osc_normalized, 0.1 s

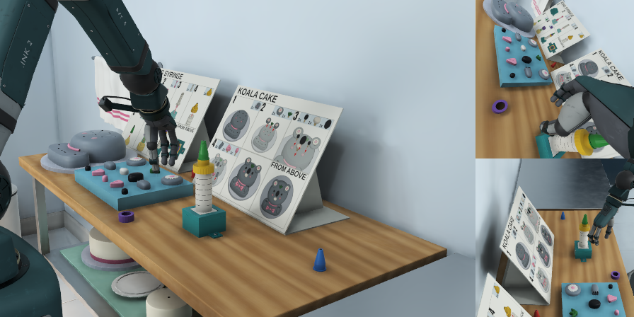R 559 319 943, 1 -1 -100, 85 53 0, 46, tips 15 16 124, 22 77 125, 4 77 125. Base. Camera -116 -687 1285, 64 72 -27, 75 -66 1

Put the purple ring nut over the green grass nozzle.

[-0.057, 0.079, -0.094, 0.016, 0.012, 0.017, 0.04, 0.000, 0.000, 0.000, 0.000, 0.000, 0.000, 0.000, 0.000, 0.000, 0.000, 0.000, 0.000]
